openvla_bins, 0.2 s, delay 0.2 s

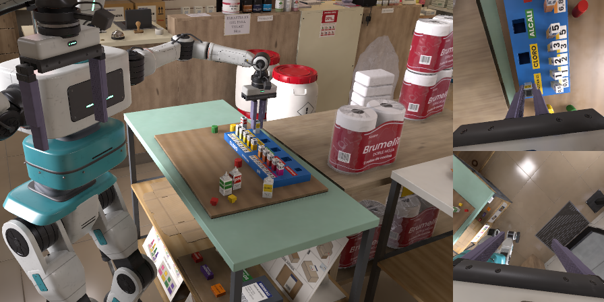R -269 -41 787, -3 89 45, -49 38 -79, 128. L 120 -102 1785, -4 89 46, -92 15 -36, 19. Base. Camera 788, 3 -89 -45

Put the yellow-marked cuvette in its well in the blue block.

128 128 128 128 128 128 255 128 128 128 128 128 128 69 128 128 128
